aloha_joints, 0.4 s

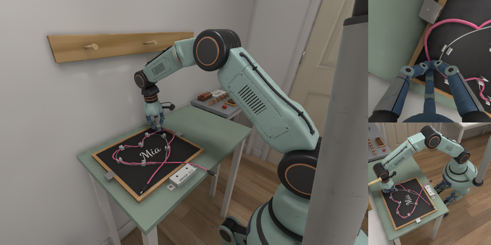R joints -1 34 74 -8 65 -85, 555 -23 814, -9 -12 -99, 0 99 -12, 0, tips 0 -5 148, 6 3 148, -6 3 148. Torso joints 129. Base. Camera -10 448 1271, 56 -66 -50, -75 -66 3
[-0.014, 0.600, 1.298, -0.138, 1.134, -1.482, 0.00, 0.000, -0.005, 0.148, 0.006, 0.003, 0.148, -0.006, 0.003, 0.148, 0.129, 0.000, 0.000, 0.000]

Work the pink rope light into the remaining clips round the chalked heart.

[-0.035, 0.633, 1.231, -0.159, 1.254, -1.206, 0.29, 0.000, 0.023, 0.128, -0.028, -0.016, 0.117, 0.027, -0.016, 0.118, 0.129, 0.000, 0.000, 0.000]
